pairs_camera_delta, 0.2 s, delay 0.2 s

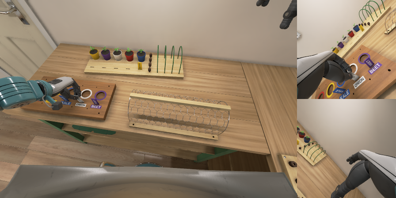R 320 -226 323, 0 53 85, 3 -85 53, 96, tips 15 -12 123, 21 106 124, 4 106 125. L -314 -13 546, 0 47 88, -16 87 -46, 0, tips 15 -40 125, 23 -55 125, 6 -55 125. Base. Head 2 58. Camera 543, 0 -53 -85

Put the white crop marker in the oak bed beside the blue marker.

L: position x=+0 y=+3 z=+6 thumb thumb_x=+1 thumb_y=-5 thumb_z=-2 index index_x=+0 index_y=+2 index_z=-1 middle middle_x=+0 middle_y=+2 middle_z=-1
